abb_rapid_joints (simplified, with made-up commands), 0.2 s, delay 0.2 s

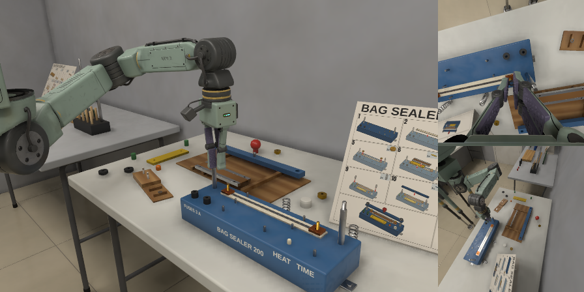R joints -29 107 78 111 -111 -95 -72, 601 -219 152, -1 0 -100, 23 97 0, 8. Torso joints 604. Base. Camera 83 -788 462, 64 70 -33, 73 -68 -4
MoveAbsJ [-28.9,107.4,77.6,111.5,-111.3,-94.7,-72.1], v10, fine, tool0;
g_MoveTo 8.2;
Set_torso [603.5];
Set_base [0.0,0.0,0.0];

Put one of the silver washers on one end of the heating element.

MoveAbsJ [-27.1,104.3,81.9,109.8,-106.3,-92.5,-70.8], v100, fine, tool0;
g_MoveTo 0.0;
Set_base [-0.2,0.0,0.0];
